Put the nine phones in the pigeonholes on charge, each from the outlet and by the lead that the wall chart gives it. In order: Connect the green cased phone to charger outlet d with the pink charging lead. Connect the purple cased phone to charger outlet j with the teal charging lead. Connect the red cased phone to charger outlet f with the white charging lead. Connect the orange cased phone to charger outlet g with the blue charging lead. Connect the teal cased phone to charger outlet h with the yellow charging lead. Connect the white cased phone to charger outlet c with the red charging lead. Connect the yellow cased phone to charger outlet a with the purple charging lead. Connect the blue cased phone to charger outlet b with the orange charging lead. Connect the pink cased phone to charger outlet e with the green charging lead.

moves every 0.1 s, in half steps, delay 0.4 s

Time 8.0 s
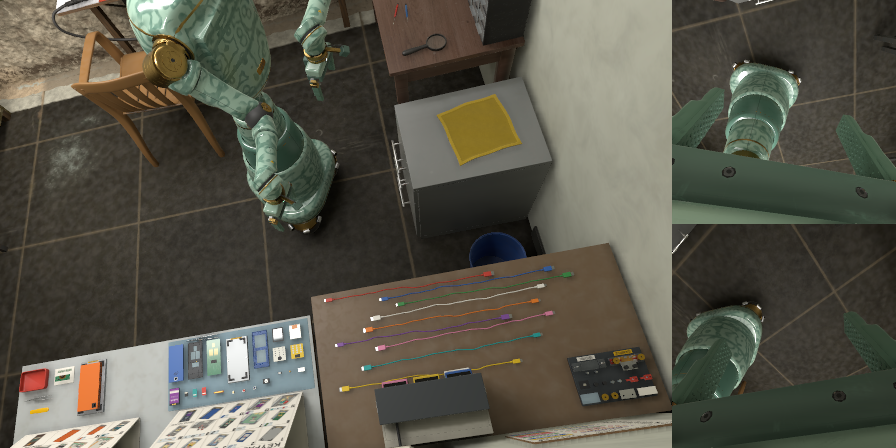C566 R395848403501600500470500405110e379809472 L435811496499600501470500405110e440759568

hold
R498498499
R497492495497498503500
R498484489494494506500
R498472482490488509500
R495460477485484514500
R495448471481482519500e503496491
R493434464477478524500e504494487
R492418461474476527500e509490486 L497498501
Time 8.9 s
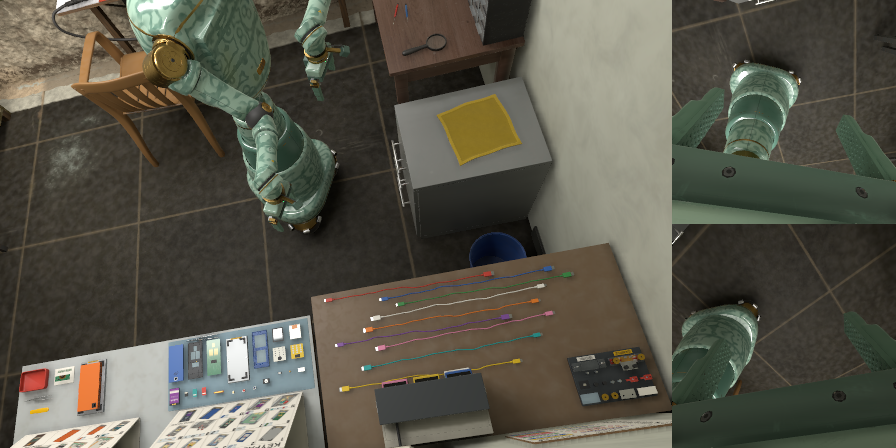C566 R395846401498600497473497404110e380808471 L435811496499600501470500405110e440760567

R491400459472476533500e511486485
R488384460468476540500e513486481
R488364466466476543500e513484481
R487346477462478549500e513482481
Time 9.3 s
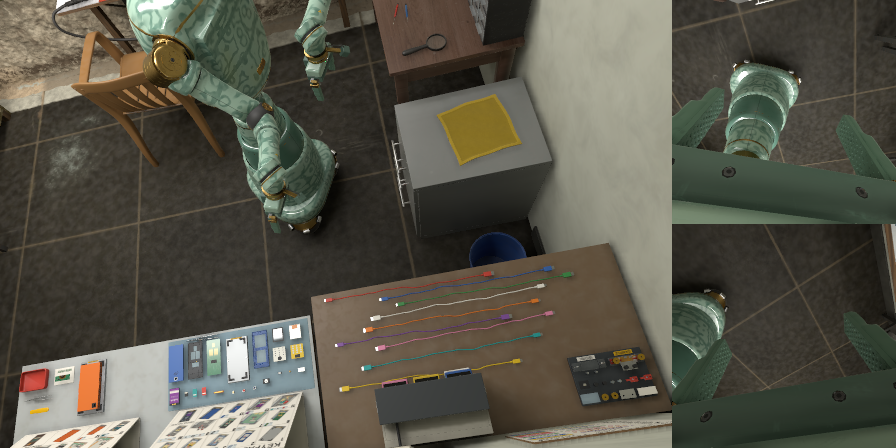C566 R394833394484597480490479403110e382807469 L435811496499600501470500405110e440760567

R487330489461482552500e513480481
R485316508462488557500e513480479
R481302532459494560500e512478477
R478298558458504562500e511478479
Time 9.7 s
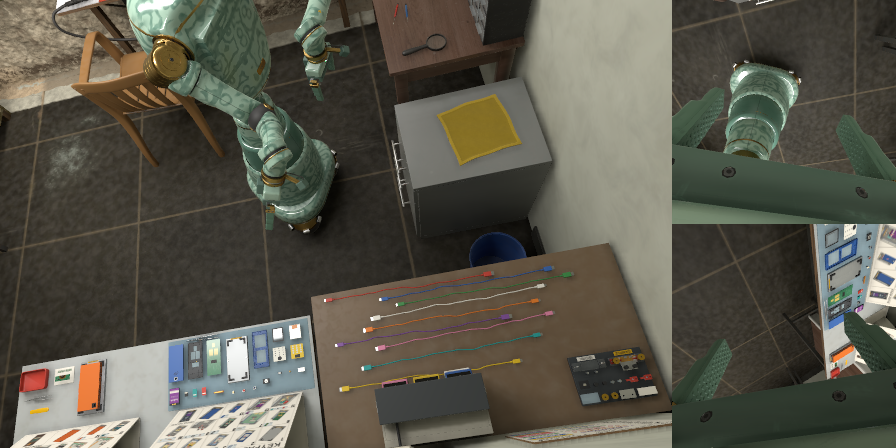C566 R391807386464581454517457411110e385803465 L435811496499600501470500405110e440759567

R476300589459514560500e512476477
R473308624460524556500e513476475
R470326657462532550500e511476474
R466350687463544547500e506476470
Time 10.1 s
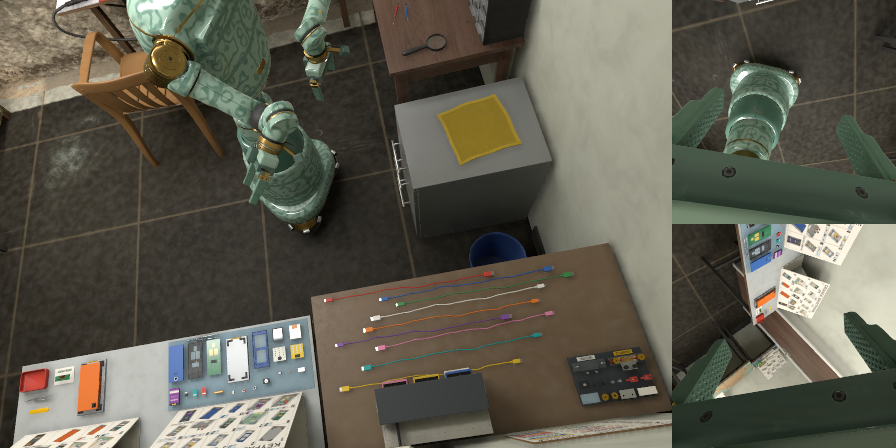C566 R388766390441543431544445429110e388798461 L435811496499600501470500405110e440759567

R467380715462564550500e495482458
R486410736457596557500e473488430
R516448727457620551500e454482398
R543494686458624530500e443464381
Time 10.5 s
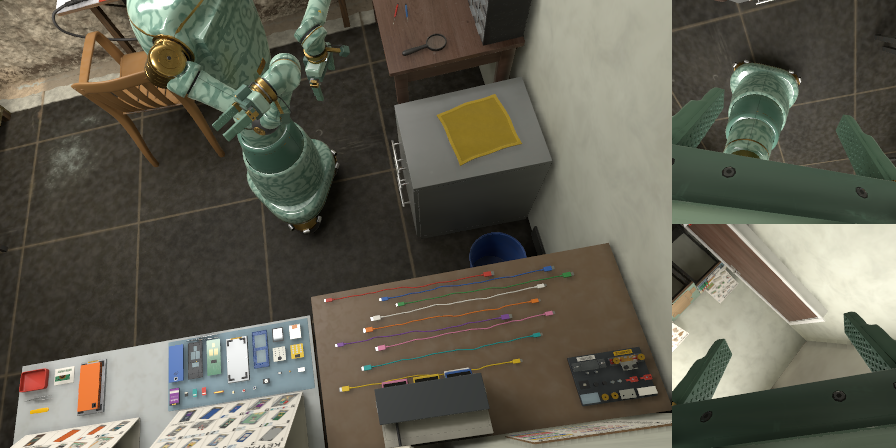C566 R382727419421496439553446435110e390792455 L435811496499600501470500405110e440759567

R561532645456618506500e435448379
R578566613453614488500e430432383
R586598578453606465500e424422394
R571622545452590431500e428414412
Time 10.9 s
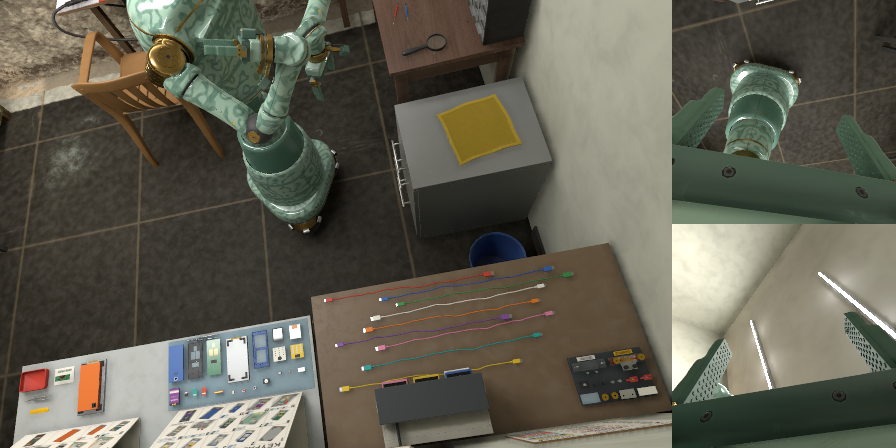C566 R381711466411456509522439424110e383788437 L435811496499600501470500405110e440759568

R539620515451558401500e440412433
R512604496454522392500e460424457
R501588484455496396500e472434471
R501576471455482402500e475438479
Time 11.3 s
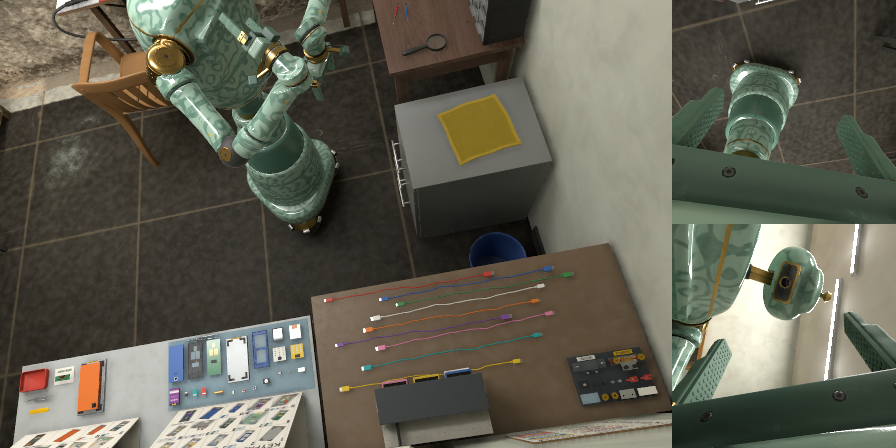C566 R397728488445484582457422455110e369772416 L435811496499600501470500405110e440759568

R504564457456472411500e471440480
R506554445455466419500e472444484
R510544438455462428500e469452485
R512534434454462436500
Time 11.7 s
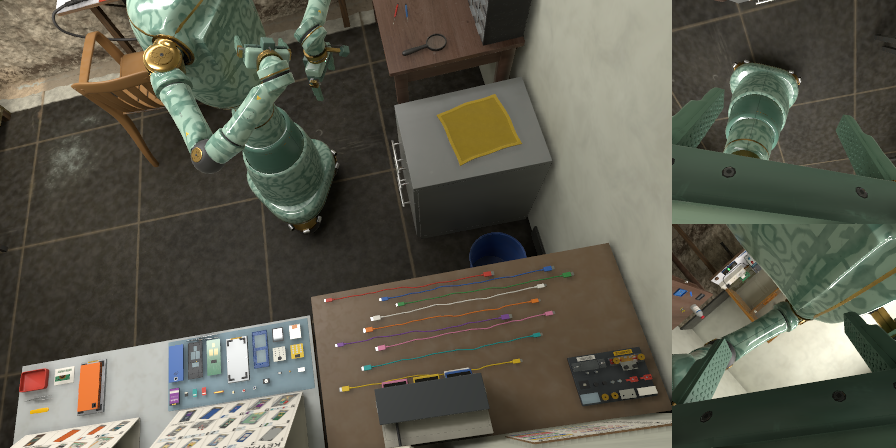C566 R400750487468545583407469481110e361758408 L435811496499600501470500405110e440759568

R512524432453462444500
R510514432455462453500
R510506434457462460500
R509502437458464467500
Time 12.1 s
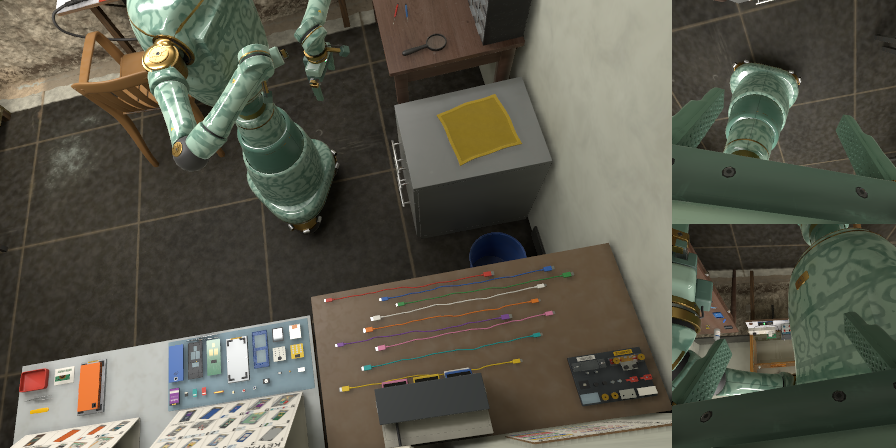C566 R402761474488582556410515459110e355748405 L435811496499600501470500405110e440760567

R505496441461468472500
R503494446463472477500
R503492453466476482500
R501490460471478486500
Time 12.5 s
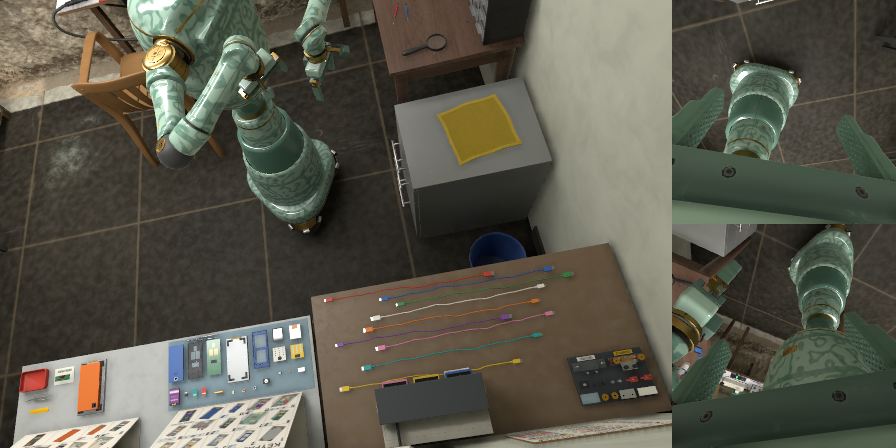C566 R405764460508596526433525429110e348741404 L435811496499600501470500405110e440760567

R501488466474482489500
R500490470477486492500
R499492477483488494500
R499494485489492496500
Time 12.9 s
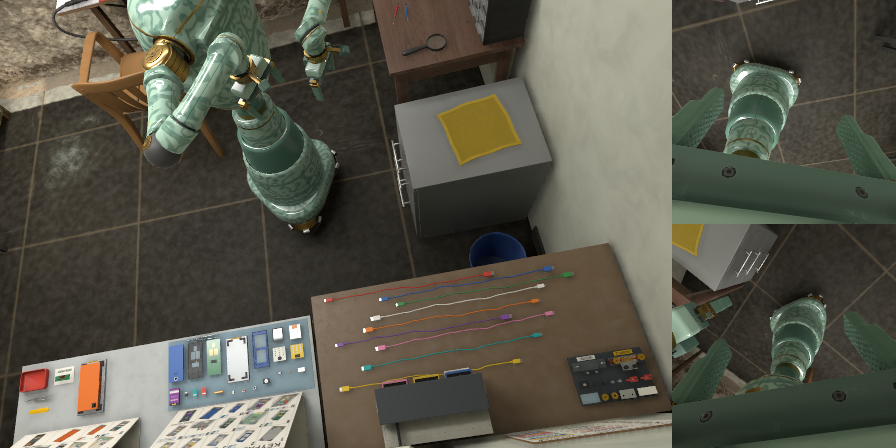C566 R406763448521598503453513413110e343738403 L435811496499600501470500405110e440760568

R499496491492496497500
hold
hold
hold
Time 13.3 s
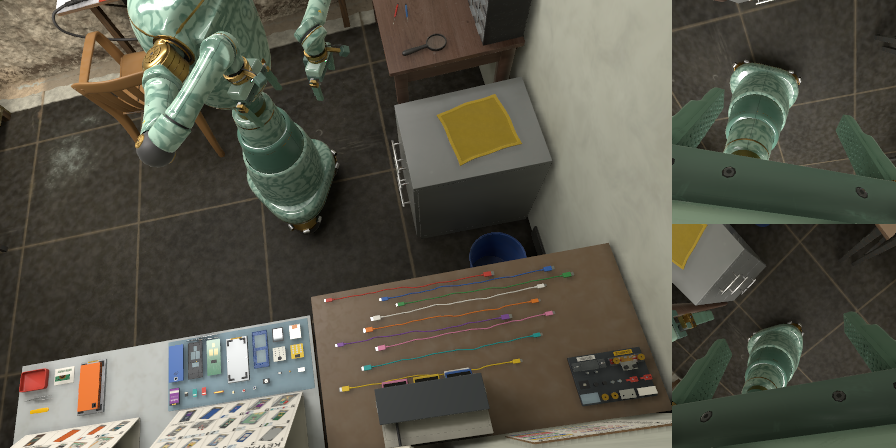C566 R406761442527596491463502407110e340736403 L435811496499600501470500405110e440760567

hold
hold
R499498502
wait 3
L500498500
L501496498498500499500
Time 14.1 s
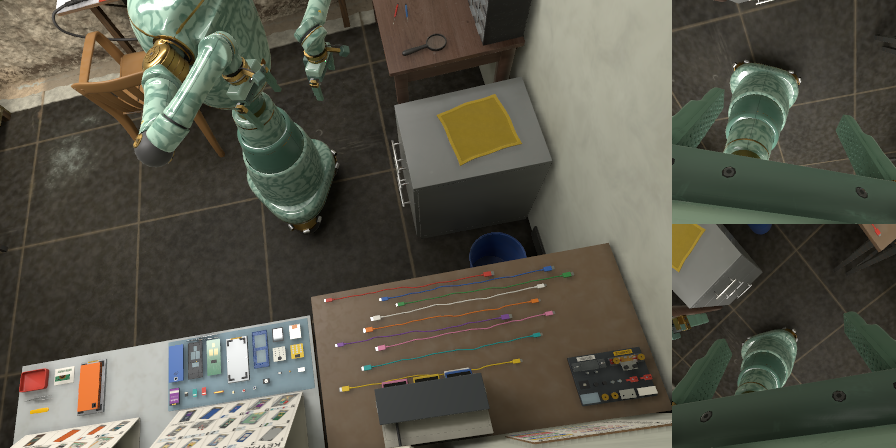C566 R406760442528596489464500407110e340736403 L435811496499600501470500405110e440760567

L504490495494502500500e502494507
Re503504499 L504482493490502499500e505484510
L506476489486504497500e506480513
L508470484484506497500e508476515
L511460480479506495500e509472518
L512450477475510494500e509466522
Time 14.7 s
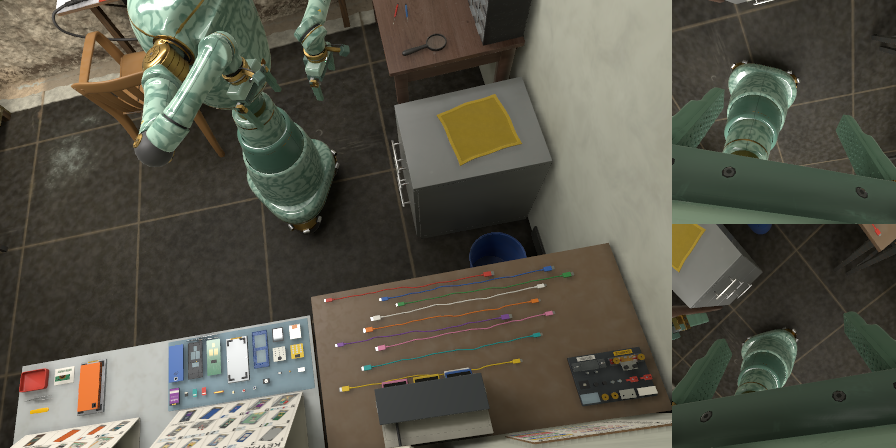C566 R406760441528596489464500407110e340736403 L435809495500600498469498405110e440758569

L513440473471514492500e509462524
L515432469466518488500e509460530
L515422467464524481500e507456534
L516412465461530472500e505448535
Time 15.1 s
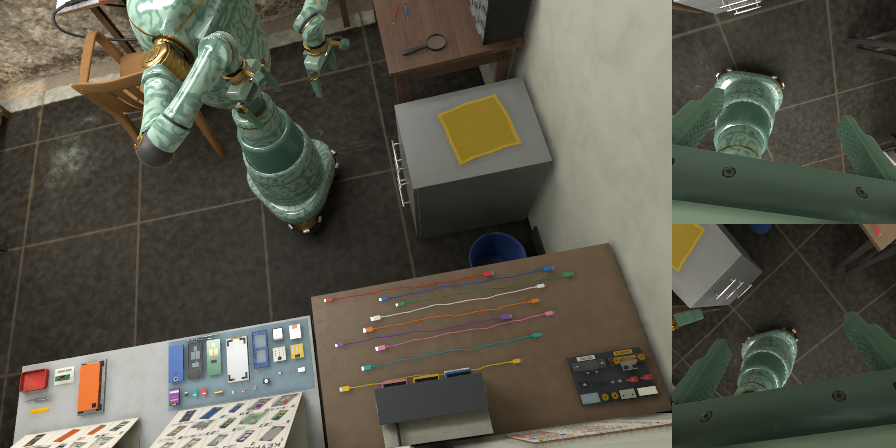C566 R406760441528596490464500407110e340736403 L437802491503599484465486407110e442752572

L515402461461540459500e501442534
L513402460465550446500e498444531
L511406461470556433500e495450521
L510418465480560423500e494456519
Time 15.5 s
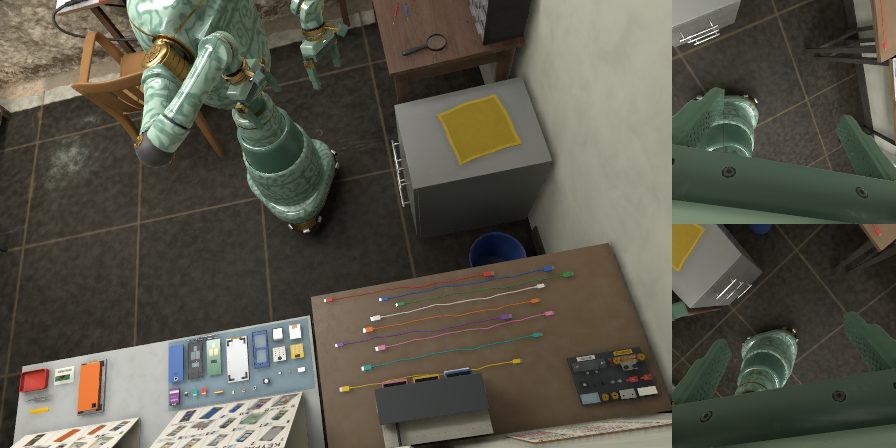C566 R406760442528596490464500407110e340736403 L441786484509591459448469420110e444742579

L505430468488562411500e491456514
L500438468495564401500e489458507
L493448470502564395500e489462502
L488456473508562389500e487464496
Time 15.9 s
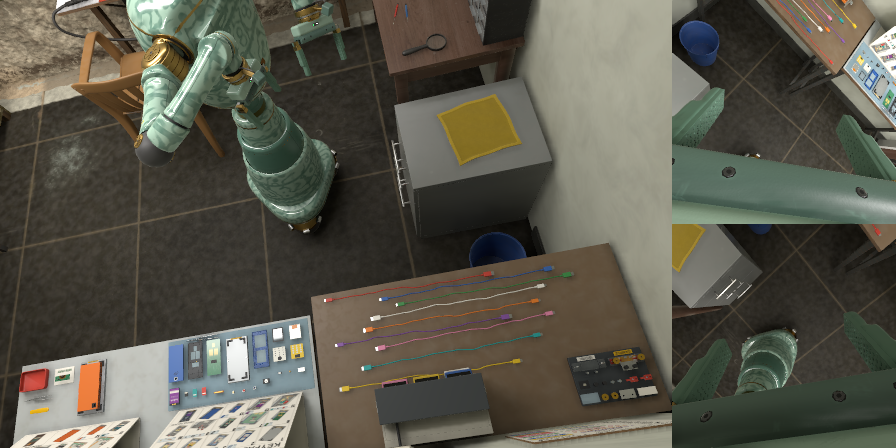C566 R406760442528596489464500407110e340736403 L444766476523570433413485454110e443731584

L481462475513562382500e487466496
L472468476516562377500e485466493
L465476480518562373500e483464494
L459482484518562371500e482464496
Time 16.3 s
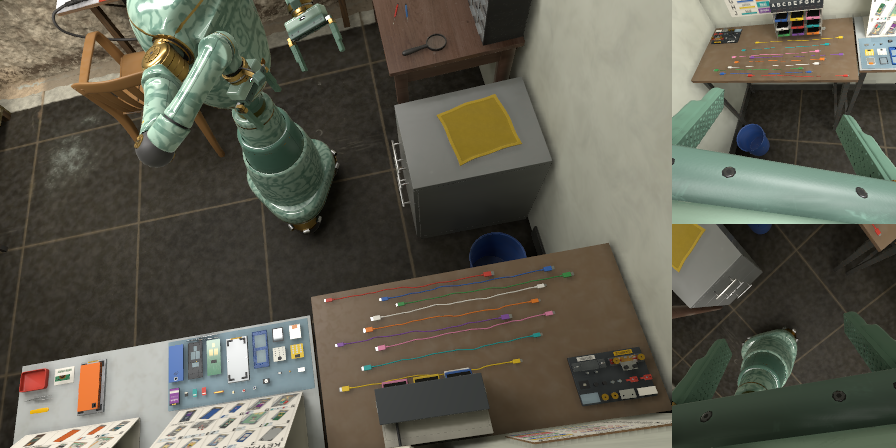C566 R406760442528596489464500407110e340736403 L444754469531548418415553499110e440722585

L453488490518562371500e484466499
L448496497519564369500e483468501
L447502507518566367500e481468506
L447506518515568368500e481466513
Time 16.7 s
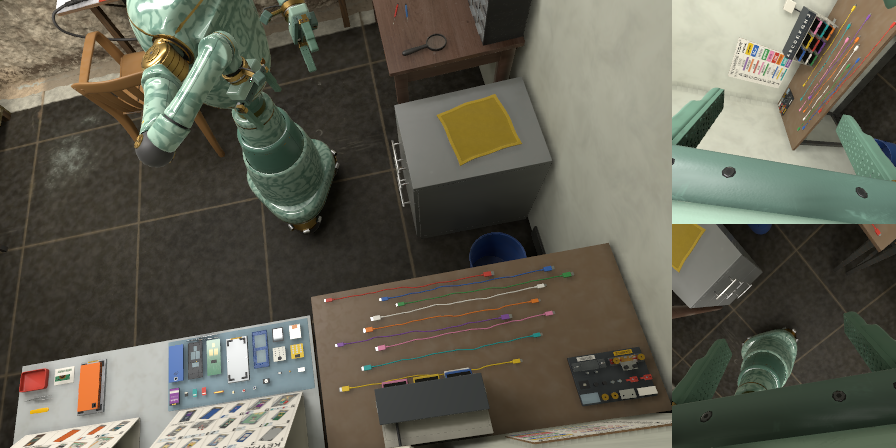C566 R406761442528596489464500407110e340736403 L438747464527531409500595533110e436714583

L451508528515568370500e481466519
L453514539514570372500
L462518550513570380500
L474518559513566388500
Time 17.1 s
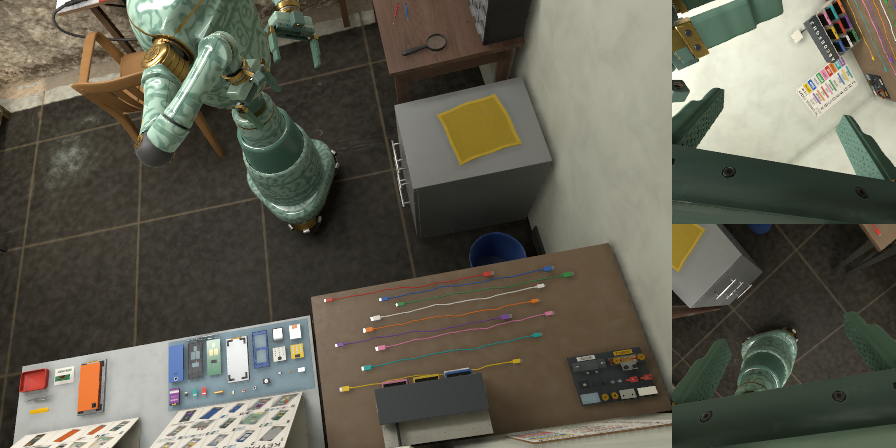C566 R406761442528596490464500407110e340736403 L427747464508527404589541519110e432706584

L486518565514562395500
L500518568516558402500
L512518570518556409500
L525518570519552412500
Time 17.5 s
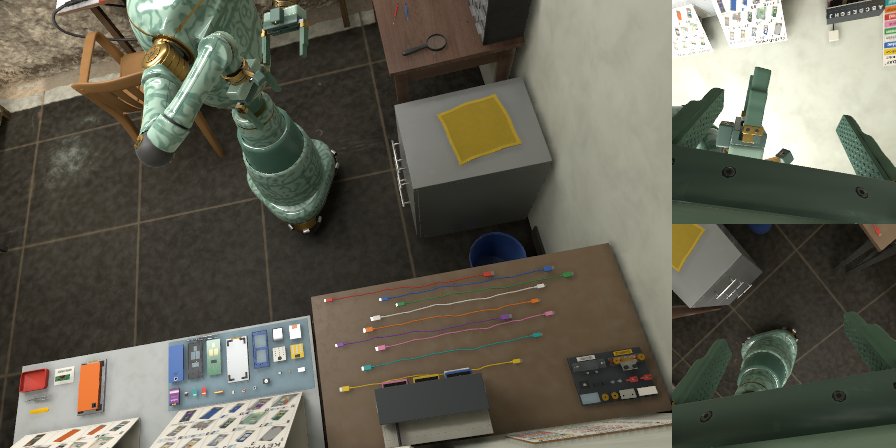C566 R406760442528596490464500407110e340736403 L418750473489539409583453469110e428700591

L534514567519546418500
L542510563520542422500e483488537
L547506560522536427500e486492535
L548502557522532434500e487492532
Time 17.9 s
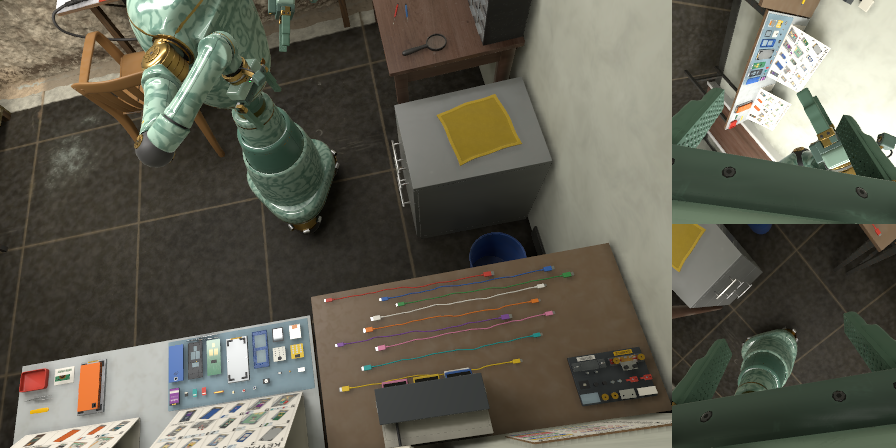C566 R406760442528596490464500407110e340736403 L418754488488560421513422439110e424695600

L550496553522528442500e486492529
L547492548521524446500e487494525
L543490542519520451500e489496521
L540486537518516460500e487496519
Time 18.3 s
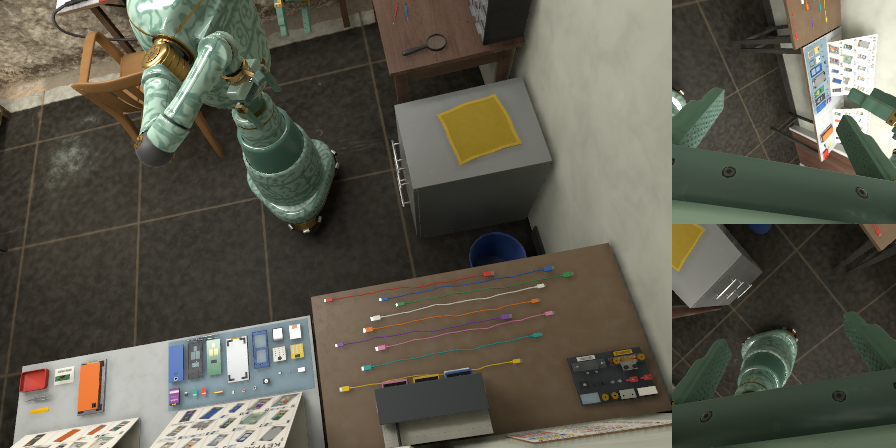C566 R406760442528596490464500407110e340736403 L428757502504574433453443433110e421694608

L534488531515512467500e489496515
L528488524512508472500e492496512
L521490520510506478500e495496509
L514492515507504485500e496498505
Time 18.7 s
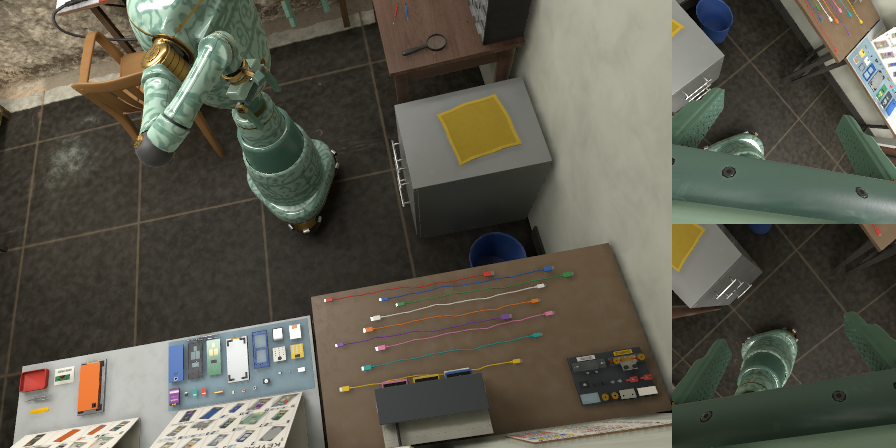C566 R406760442528596490464500407110e340736403 L438755512523578442425477438110e418693613

L508494509505502491500e497500503
L503498503e498500499
hold
hold
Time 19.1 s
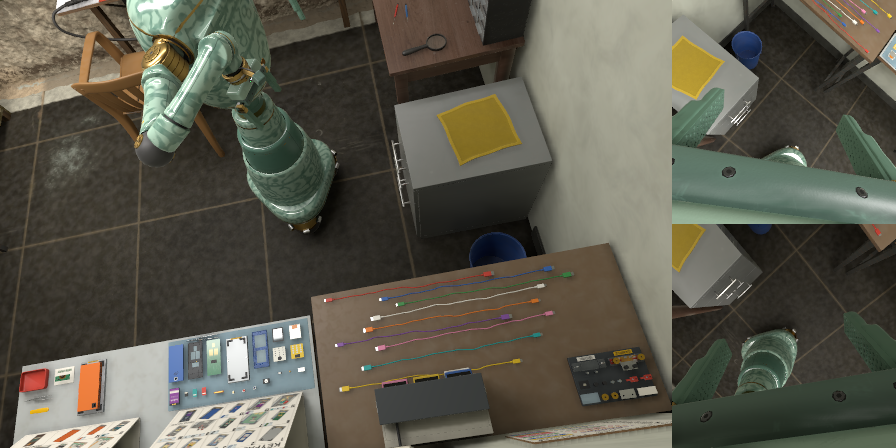C566 R406760442528596489464500407110e340736403 L443753517534578447418497442110e417692616

hold
hold
hold
B502500499
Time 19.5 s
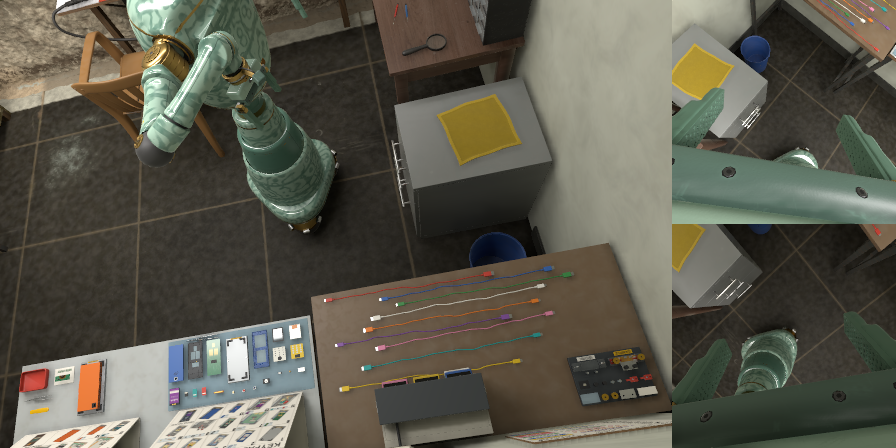C566 R406760442528596489464500407110e340736403 L444753518536578448418500443110e417692616

B504499497
R500500500 B506498496
B507498495
B508498494
B510498493
B511498492
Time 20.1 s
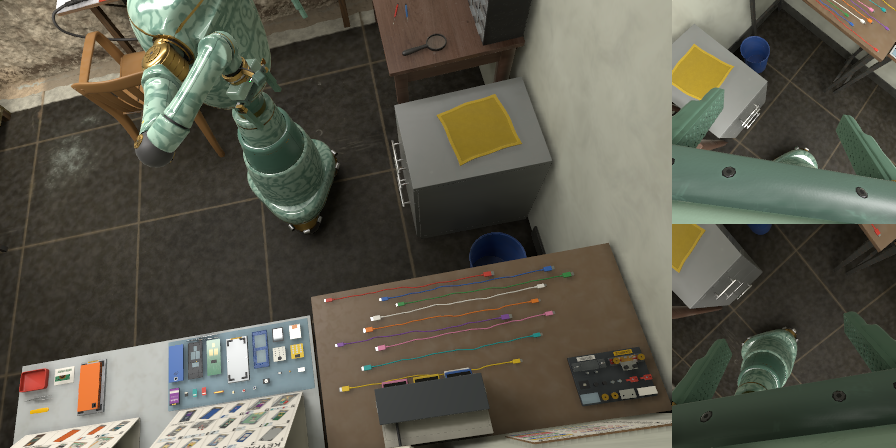C566 R406760441528596489464500407110e341736402 L445753517536578448418500443110e419692614

B513497491
B514496490
B516496489
B517496488
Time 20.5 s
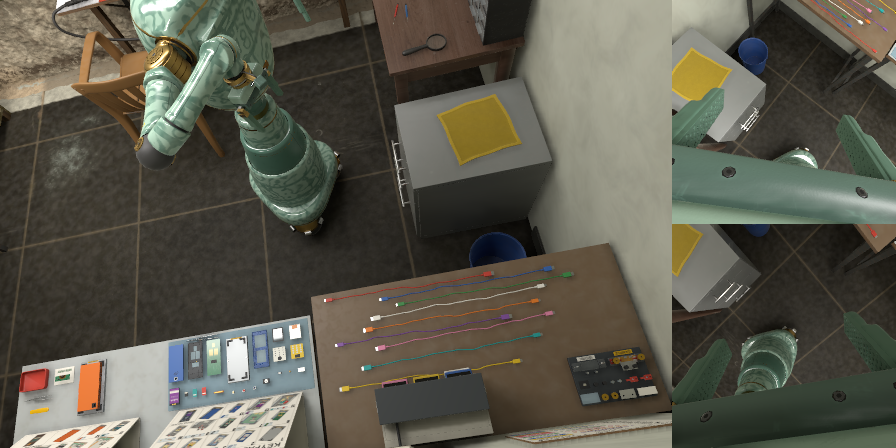C566 R407760438527596489462500408110e341736400 L448753513535578448417500445110e424692611

B518496487
B519495486
B521495485
B522494484
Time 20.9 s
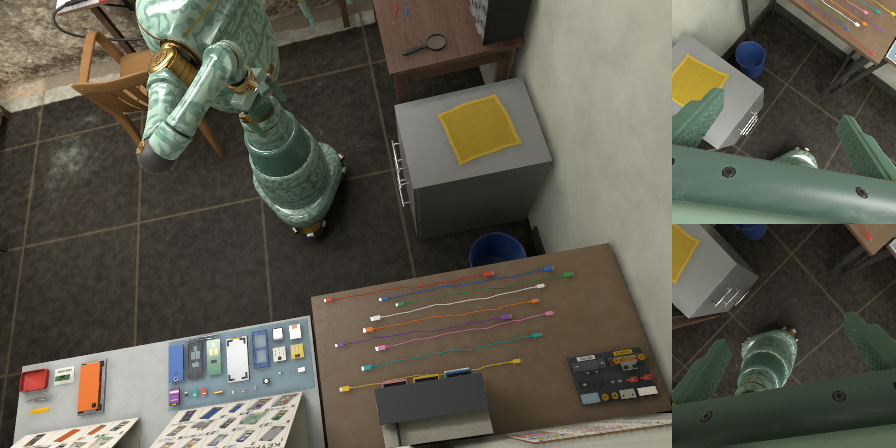C566 R410760432527596488459500409110e343736396 L453753506533578447415500447110e432692604

B524494483
B525494482
B525494482
B526493481
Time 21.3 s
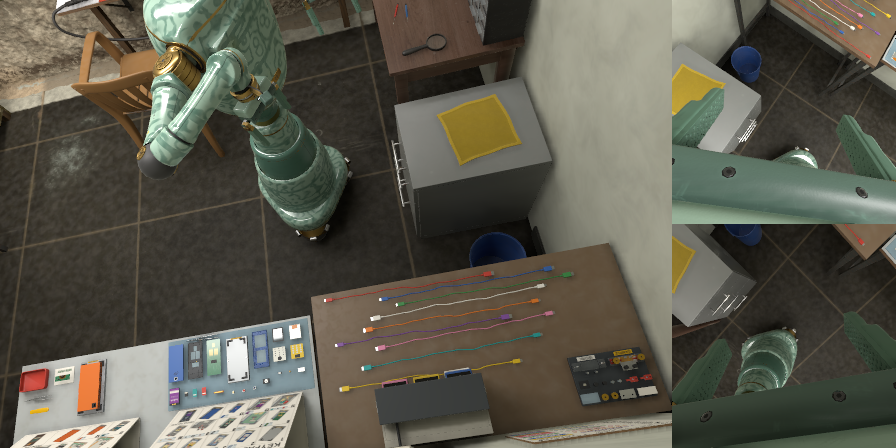C566 R413760424526596487455500411110e344736392 L458753496531578445413500451110e443692595

B527493480
B529493479
B529493480
B530493479
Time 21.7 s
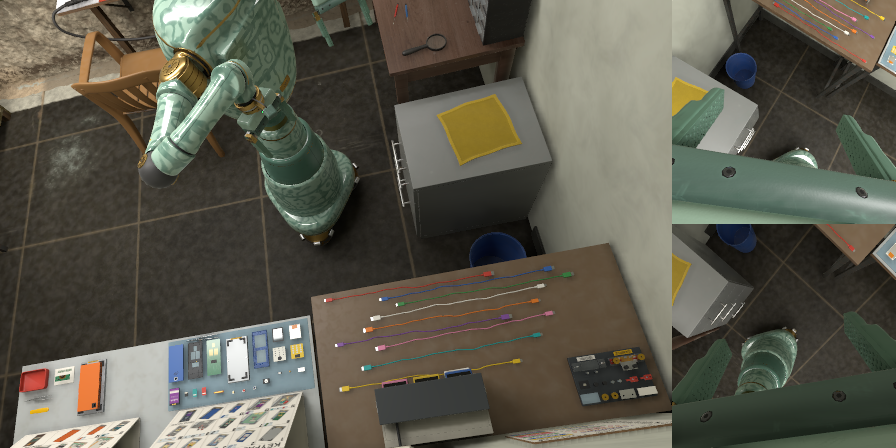C566 R416760415526596485450500413110e345736386 L466753484528578444410500456110e455692583

B530492478
B531492478
B531492478
B532492477
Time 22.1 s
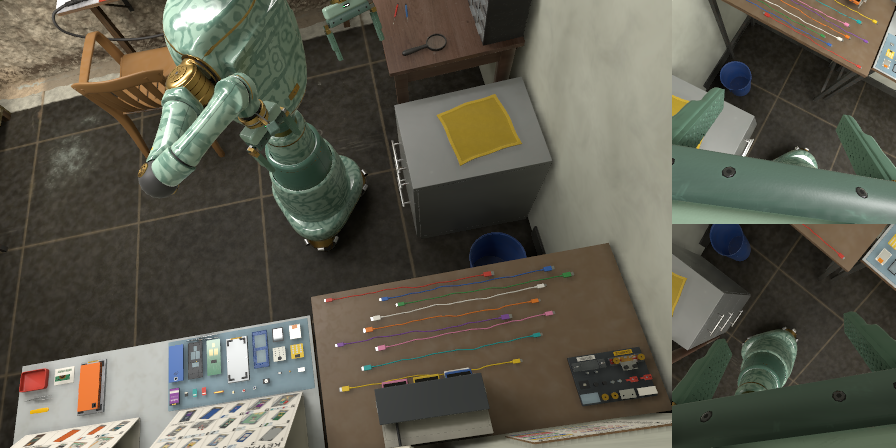C566 R419761403525596484445500416110e347736379 L473753469524578442408500461110e469692569

B532492477
B533492476
B533492476
B534491476
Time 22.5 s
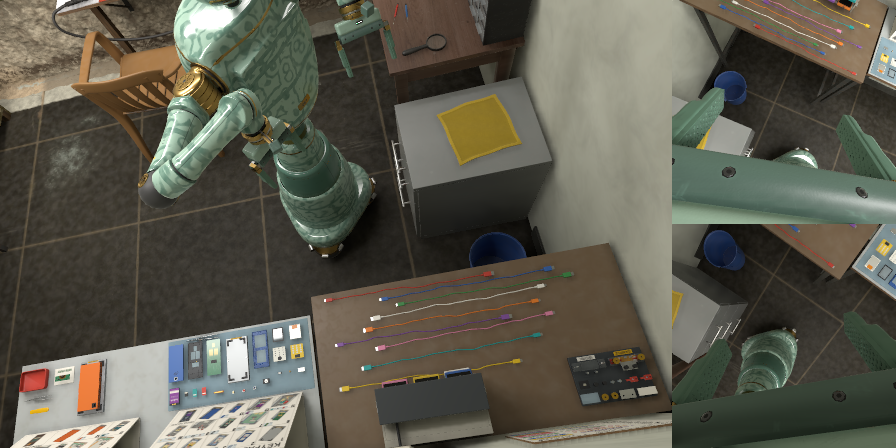C566 R421760391524596482439500420110e347736371 L479753453520578440405500468110e482692553

B533491477
B533491476
B533492476
B533492476
